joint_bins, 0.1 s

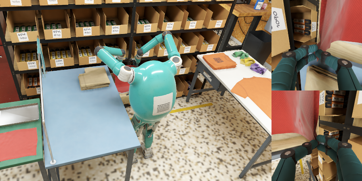R joints 117 43 -122 105 70 -47 102, 528 -115 880, 43 -4 -90, 90 -8 43, 0, tips 0 -6 142, 12 7 145, -12 7 145. L joints 103 46 -99 100 67 -59 81, 552 79 899, 44 -4 -90, -89 9 -44, 0, tips 0 5 142, 12 -6 144, -12 -7 144. Torso joints 472. Base. Camera -1272 885 2279, 66 -38 -65, -43 -90 10

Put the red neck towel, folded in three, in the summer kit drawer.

125 126 128 124 124 129 130 0 128 128 128 128 128 128 128 128 128 126 126 128 124 125 130 127 0 128 128 128 128 128 128 128 128 128 128 128 128 128
